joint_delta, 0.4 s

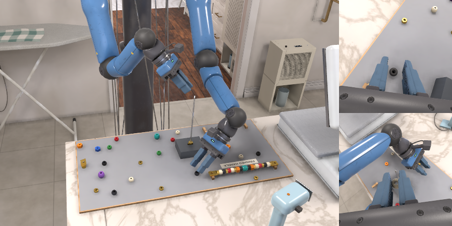R joints -25 14 124 23 -98 158, 492 70 294, 37 60 -71, 85 -53 -1, 17. L joints 2 27 57 45 -72 99, 643 80 50, 24 -67 -70, -94 -34 0, 30. Torso joints 801. Base. Camera 1511 -282 921, -79 23 -57, 25 97 3

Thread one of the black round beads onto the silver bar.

R478522453485528504495 L498509449505532470482 B500500500
